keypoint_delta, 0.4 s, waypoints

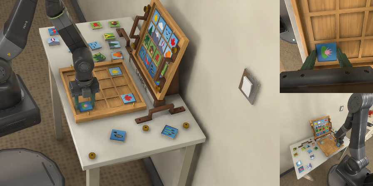R -132 1171 1201, 2 100 -1, 94 -1 34, 53. Base. Camera 2019, 5 67 74, 100 -8 0

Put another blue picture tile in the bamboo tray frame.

R502501499483499495511500505 B500500500
